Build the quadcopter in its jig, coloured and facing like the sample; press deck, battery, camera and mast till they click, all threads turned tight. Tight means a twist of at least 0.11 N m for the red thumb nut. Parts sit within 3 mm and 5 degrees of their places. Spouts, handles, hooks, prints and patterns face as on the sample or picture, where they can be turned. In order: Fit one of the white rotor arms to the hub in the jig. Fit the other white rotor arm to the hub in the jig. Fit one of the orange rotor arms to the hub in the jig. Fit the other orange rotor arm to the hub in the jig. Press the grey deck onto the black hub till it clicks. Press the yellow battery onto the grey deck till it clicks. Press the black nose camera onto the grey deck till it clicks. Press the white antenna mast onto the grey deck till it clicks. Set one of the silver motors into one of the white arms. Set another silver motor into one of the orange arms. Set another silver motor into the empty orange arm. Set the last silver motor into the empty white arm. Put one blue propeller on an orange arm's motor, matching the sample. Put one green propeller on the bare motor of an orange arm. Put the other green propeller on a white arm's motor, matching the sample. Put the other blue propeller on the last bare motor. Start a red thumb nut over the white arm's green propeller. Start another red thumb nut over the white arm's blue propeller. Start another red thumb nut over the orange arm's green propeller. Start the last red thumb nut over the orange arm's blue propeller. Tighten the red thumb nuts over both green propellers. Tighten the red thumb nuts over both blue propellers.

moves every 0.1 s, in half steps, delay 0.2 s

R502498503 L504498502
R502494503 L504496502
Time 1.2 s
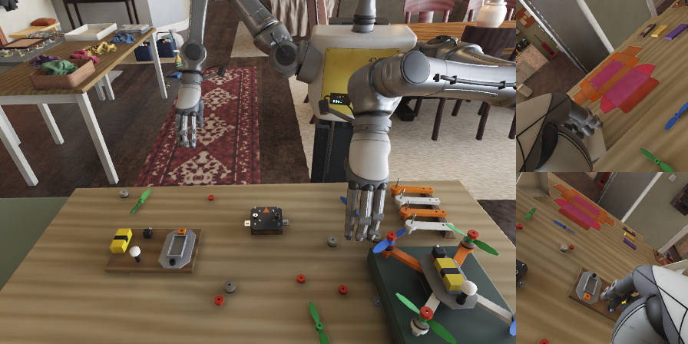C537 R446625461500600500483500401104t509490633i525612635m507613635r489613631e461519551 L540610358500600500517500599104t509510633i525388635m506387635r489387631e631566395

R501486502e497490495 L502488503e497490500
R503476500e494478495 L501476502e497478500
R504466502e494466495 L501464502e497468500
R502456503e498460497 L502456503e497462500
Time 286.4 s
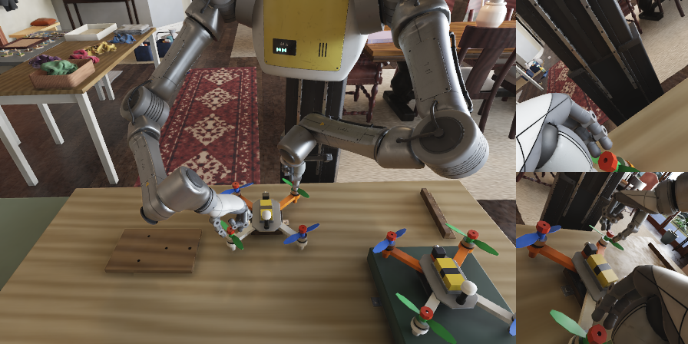C537 R475663396501600499571500570031t515528634i526575635m506575635r489544571e418596446 L523663445501600500522500402031t515473634i526426635m506425635r489457571e591585371

R502496503501392502500 L503498505500422503500
R500498500501392502500e545438417 L501500504498450501500
R500498500501392502500e541420415
R496498501501406504500 L498500501498496501500
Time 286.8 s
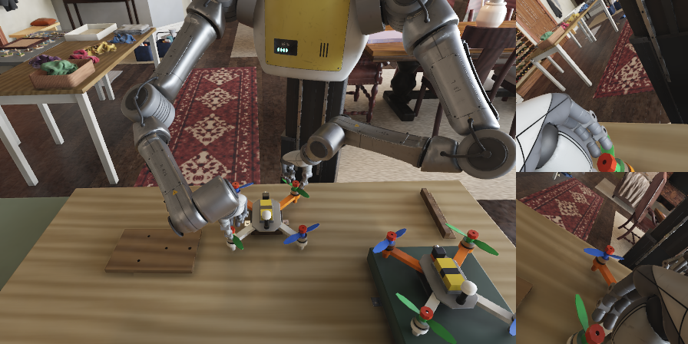C537 R476663396501600500498500600031t515528634i526575635m506575635r489544572e427587429 L524662446501600501571500430031t515473634i526426635m506425635r489457571e617600390

R496498501500426503500
R500498503501452502500
R501498504501480502500
hold
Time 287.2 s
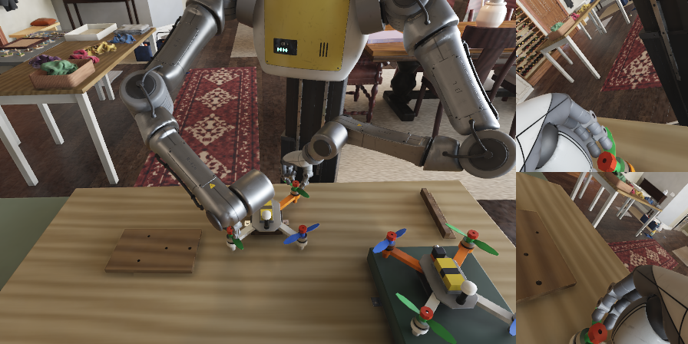C537 R475663396500600500445500584031t515528634i526575635m506575635r489544572e432577420 L524663445500600501573500431031t515473634i526426635m506425635r489457571e618601392

R497498502500500500500
hold
hold
hold
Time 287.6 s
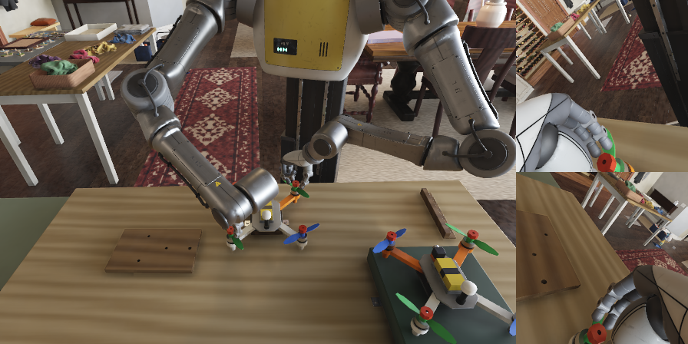C537 R475663396500600501443499582031t515528634i526575635m506575635r489544572e432577420 L524662445500600500573500431031t515473634i526426635m506425635r489457571e619601392

hold
L496500505
hold
hold
Rt500499500m500501500 Lt500501500
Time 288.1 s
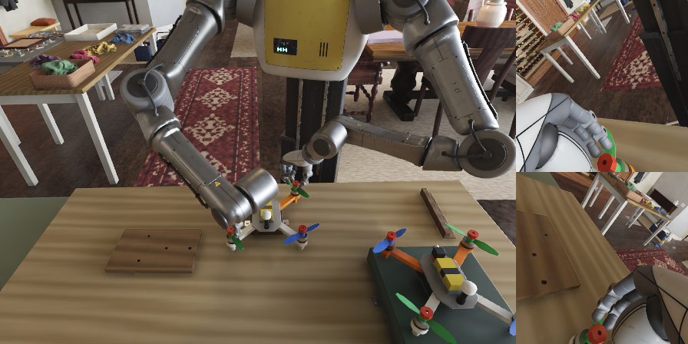C537 R475663396500600501444499583031t515528634i526575635m506575635r489544572e432577420 L523663446500600500573500431031t515473634i526426635m506425635r489457571e618601392

R500498503500502500500t500503500i499496500m500497500 L501498502498504501500t500497500i500503500m500504500
R500498503500504500500t501504500i499495500m500494500 L501498502498506501500t501494500i500504500m500505500
Ri500495500m500491500 L501498502500504500500i500504500m500505500
Rt500503500i500495500m500496500 Li500505500m500505500
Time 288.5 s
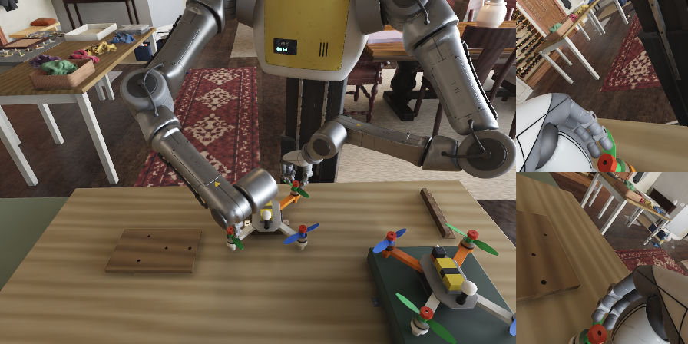C537 R475663396500600501445499583026t515530634i525571635m506572635r489544572e432577420 L523663446500600500571500430026t515470634i526428635m506428635r489457571e618601391

Rt500503500i500495500m500496500 Lt500498500i500504500m500505500
R500498503500504500500 L500500503500504500500t500498500i500504500
R500498503500520500500t500503501 L500500503500520500500t500497500
R500500503500538500500t500503499i500498499 L498500501500540500500t500497499m500502499
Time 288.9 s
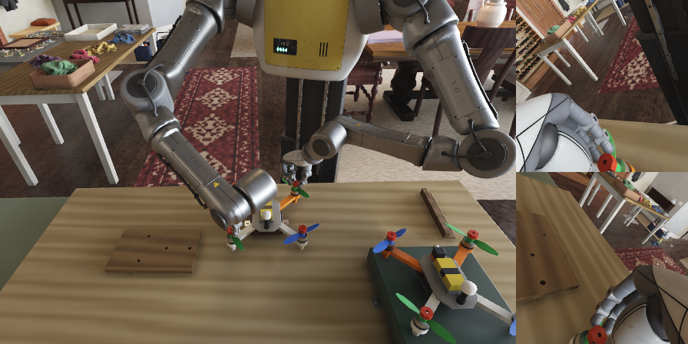C537 R475663396500600501445499584018t516533634i526567636m506566635r489544572e432577420 L523662446500600500570500429018t516467634i526433635m506434636r489457571e617600391

R498500501497562500500t501510497i499495498m500497498r500500497 L498498501500564500500t501490497i499504498m500505497r500500497e399436412
R497500502497584500500t501514495i499492497m500495497 L497498502499584498500t501483494i498508497m500509496
R497500502499598498500t501515495i498491497m500494497r500500497 L497498502499600498500t501481494i498509497m500509496r500500497e325406415
R498498504499604498500t501516494i498490497m500493497r500500497 L497498502500608497500t501482494m500509496r500500497
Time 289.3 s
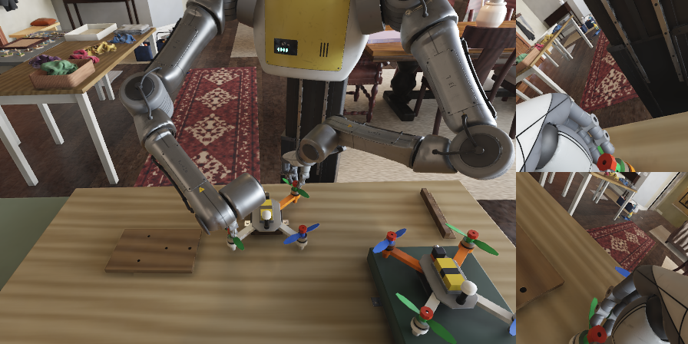C537 R475663396500600500487500599014t516535634i526566635m506565634r489544569e428582425 L523663445499600499532500405014t516465633i526435635m506435635r489457569e597589374

R499498506499606498500t501517494m500492497r500500497 L498498504500608497500t501482494i498509497r500500497
R499498506499606498500t501517494i498489496r500500497 L500498503499610498500t501483494r500500497e331444506
R501498504499608498500t501517494r500501497 L500498503499610498500t501483494r500499497
R502498503499608498500t501518494r500501497 L501498504499610498500t501483494r500499497
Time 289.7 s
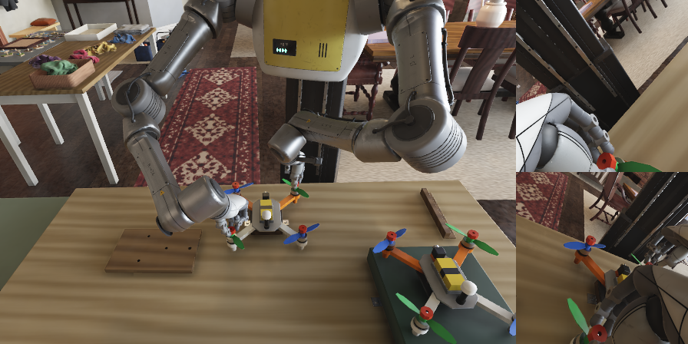C537 R475663396500600500561500579013t516536633i526565635m507565634r489544566e417588439 L523663445499600500454499411013t516464633i525434635m507435635r489457565e560573367

R501498502499608498500t501518494r500501497 L500498503499610498500t501483494r500499497
R501498502497608500500t501518494r500501497 L501498502498606497500t501483494
R502498503497606500500t501518494 L501498502498588497500t501483494r500499498
R504498502497608500500t501518494r500501498 L501498502497568500500t500483494e443496540
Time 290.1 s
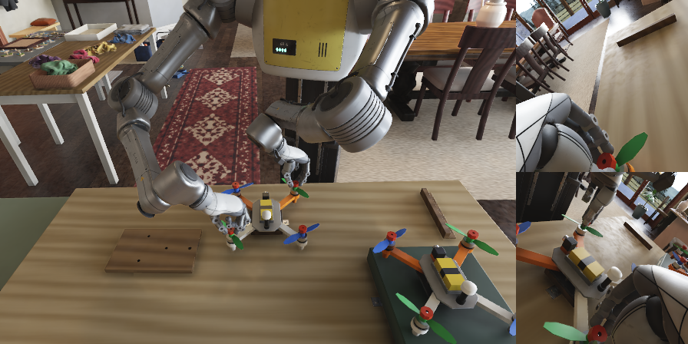C537 R474663396500600501598500521013t516535633i525565635m507564634r489545562e409592453 L523663446499600500407499462013t516464633i525434635m507435635r489455562e538568375

R506498501497606500500t501518494r500501499e477510575 L503498500498538501500t500483494r499498499
R508498501497602500500t501518494i498490497e512550587 Lt500483494
R508498501497586500500t501518494e547584594 Lt500486495i499508497m500508497
R504496499497566500500t501518494e567590585 L502498503500500500500t499489497i499506498m500506498
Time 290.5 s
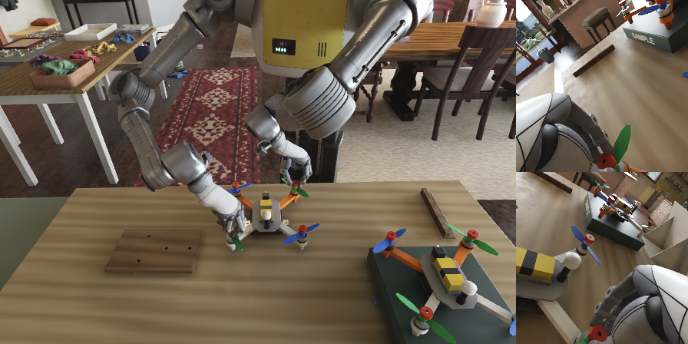C537 R475663397500600501578501438013t516535633i525565635m507564634r489546560e403598476 L523663446499600500400499503013t516464633i525434635m507435635r489453560e525567383

R501498502498538501500t501518494 Lt499489497
Rt501518494 L501500502t499489497
Rt501518494 Lt499488496
Rt500511497i499492498m500495499 Lt499488496
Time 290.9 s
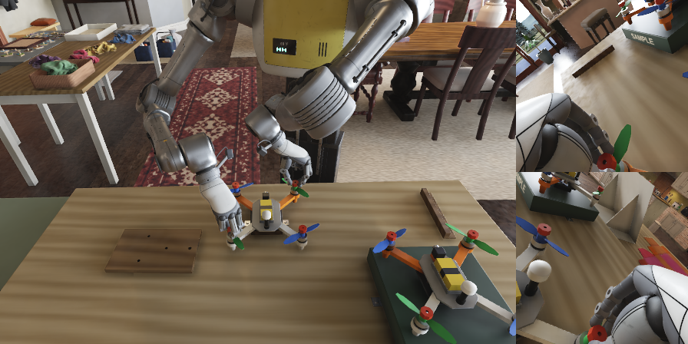C537 R475663397500600500555500416013t516536633i525565635m507564634r489546560e412610487 L523663446500600500400500503014t516465634i525435635m507435635r488453560e525567383

Rt500511497 Lt499488496
Rt500511496 Lt499488496
R506498501t500511497i499493498m500496498 Lt499488496
R507498500t500510497i499494498m500497498 Lt499488497
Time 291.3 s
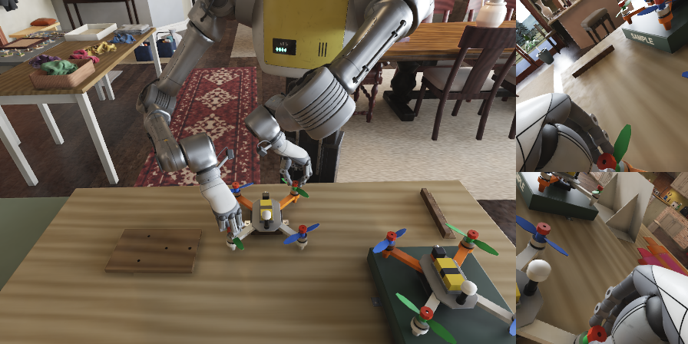C537 R475663396500600500555500416014t516535634i526565636m507564635r489546560e412610487 L523663446500600500400500503014t516465633i525435635m507435635r488453560e525567383

Rt500509498 Lt499488497
Rt500510498 Lt499488497
Rt500511497 Lt499488496
Rt500511497 Lt499489496
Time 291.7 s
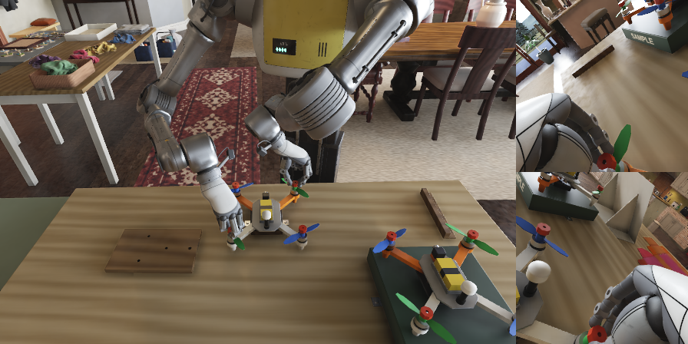C537 R475663396500600500555500417014t516534634i526564636m507565634r489546560e412610487 L523663446500600500400500503014t516465634i525435635m507435635r488453560e525567383

R504500502t500507498i499496499m500498499 Lt499493498i500504499m500504499
Rt500501500i500499500m500499500e511510505 Lt500498500i500501500m500501500
Rt500499500i500501500m500501500e516514508 Lt500501500i500499500m500499500
R504498502500498500500t500499500e516514508
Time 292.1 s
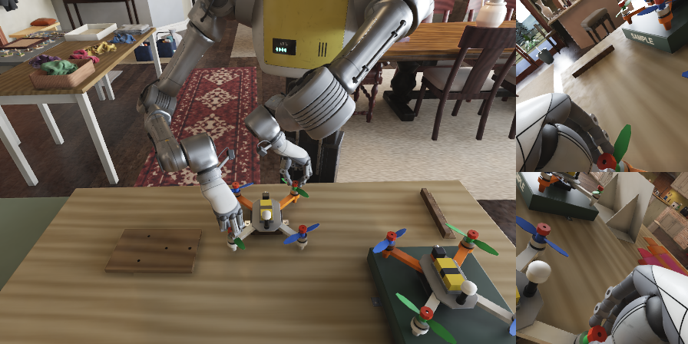C537 R475663396500600500555500417015t516534634i526565636m507565635r489546560e413611487 L523663446500600500400500503015t516465634i526434635m507434635r488453560e525567383

Rt500499500i500501500m500501500e516514508 L503498500500498500500t500501500i499499500m500499500
Rt500499500i500501500m500501500 Lt500501500i500499500m500499500
R504498502500494500500t499496500i500504500m500504500e515512504 L501498502500494500500t499503500i500496500m500496500
R501498502500478500500t499494500i500508500m500508500r500498504e507504495 L501500502500478500500t499506500i500493500m500492500r500502504
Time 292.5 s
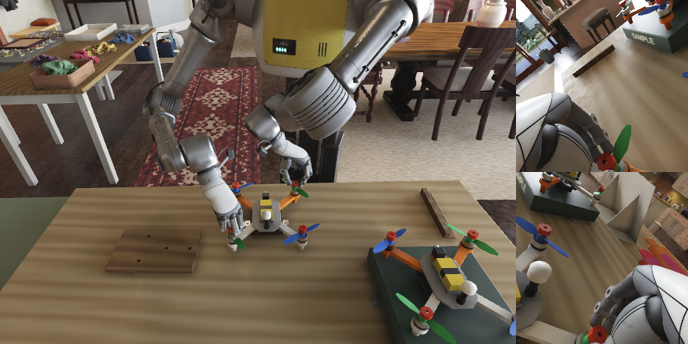C537 R475663396500600500556500417018t516533634i526566636m507567635r489546560e416613489 L523662446500600500400500502018t516467634i525432635m507433635r488453560e525567383

R502500503500456500500i499507500m500509500r500499506 L503500500500456500500i500492500m500491499r501503507
R503498500498432501500t500498500r500499506 L503498498500430500500i500495500m500495500r501503507
R502498499500412500500m500501500r500499506 L503498498501410502500i500499500m500499500r500501506
R502498499500400500500r500499505 L504500499501398502500i500502500m500502500r500500504
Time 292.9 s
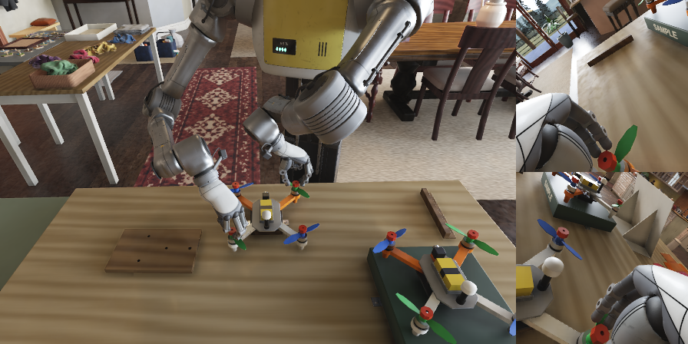C537 R475663397500600500579500438032t515527634i526574636m507576635r489545566e414611484 L522662446500600500405500470032t515472634i526424635m507424635r489456567e534568378

R502498499500394500500r500499504 L504500499501392502500r500500503
R503496500501392502500 L506498501501390502500i500501500m500501500
R503496500501392502500 L504498502501388502500
R503496500503392500500 L504500502501388502500e673556503
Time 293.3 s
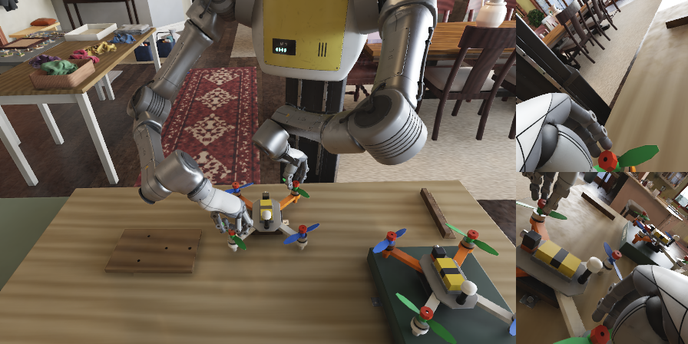C537 R475663396500600499599500511031t515527634i525574636m507575635r489544571e413604465 L522662445500600499454499411031t515473634i526426635m507426635r489457571e560574368

R503496500503392500500 L505500504501390502500
R503496500501390502500 L505500504500392503500
R501498502501390502500 L505498504500398503500
R501498502501392502500 L505498504500414503500
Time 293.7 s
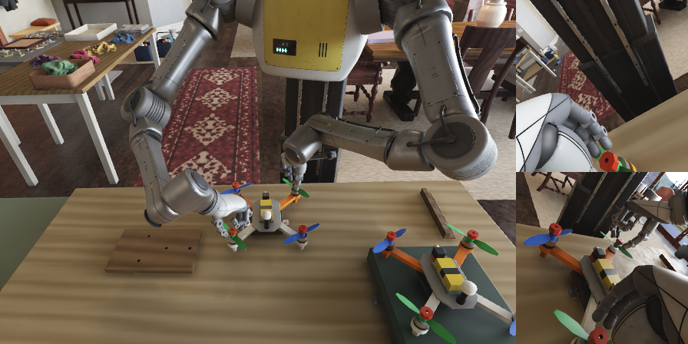C537 R476663396501600499569500573031t515527634i525574636m507575635r489543571e418598448 L523662445501600500524500403031t515473634i526426635m507426635r489457571e588584370

R501496502500392503500e543442416 L502500503498438504500
R500496500500392503500e539426416 L500500503498468504500
R497498500500398503500e537428428
R497500500501416502500 L497500502498498501500
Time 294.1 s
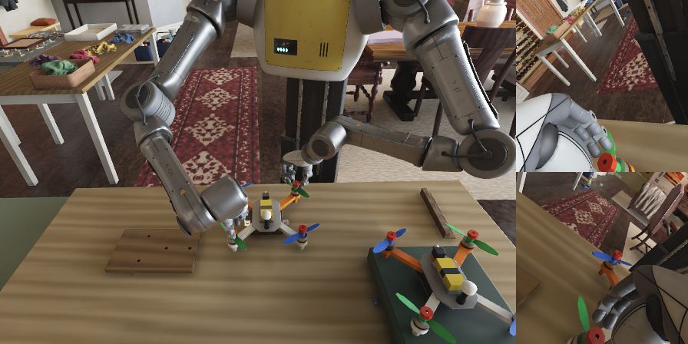C537 R476663396501600499485501599031t515527634i525574636m507575635r489544571e428584427 L524662445500600500573500431031t515473634i526426635m507426635r489457571e618601391

R497498502501440502500
R499496506501470502500 L500498503
R500496503
hold
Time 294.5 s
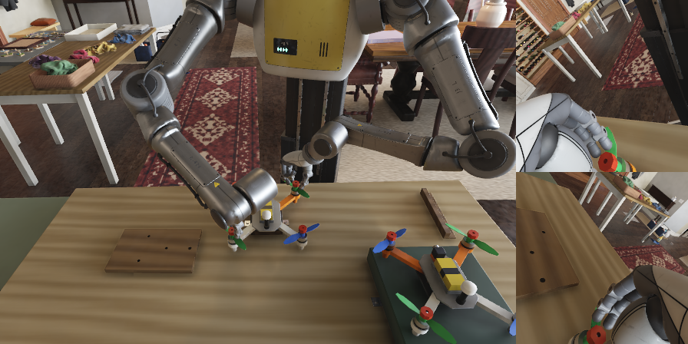C537 R476663396501600500443500582031t515527634i525574636m507575635r489544571e432577420 L523663445499600500573500432031t515473634i526426635m507426635r489457571e619601392

hold
R500500503
hold
R498500504
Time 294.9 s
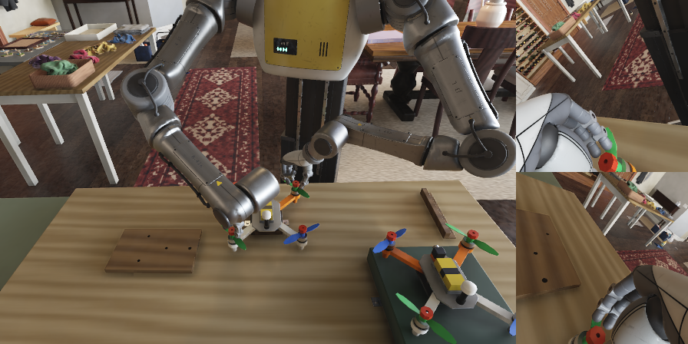C537 R476663396500600500443500582031t515527634i525574636m507575635r489544571e432577420 L523662445499600500573500432031t515473634i526426635m507426635r489457571e619601392

hold
R498498504
hold
hold
R498500501498494501500i500498499m500501500 L500498503500502500500t500501500
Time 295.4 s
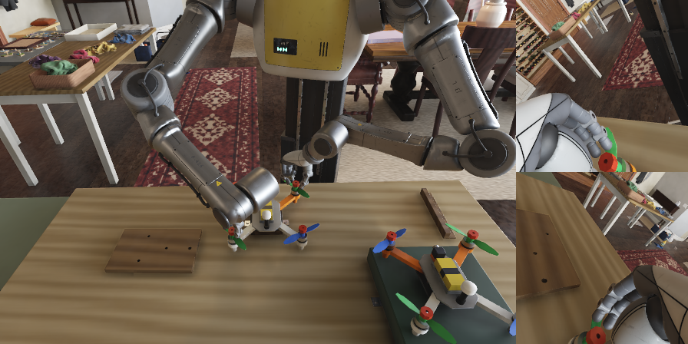C537 R475663396500600500443500582031t515527634i525574636m507575635r489544571e432577420 L523662445499600500573500432031t515473634i526426635m507426635r489457571e619601392

R500500497498470501500t501503500i500495499m500497500 L501498504500506500500t500497500i500503500m500503500
R502498496500448500500t501504500i500495500m500494501 L499500506500512500500t501496500i500504500m500505500
R503496498500460500500t501504500m500490500 L501500504i500504500
Rt501504500i500496500m500496500 Lt501497500i500504500m500505500
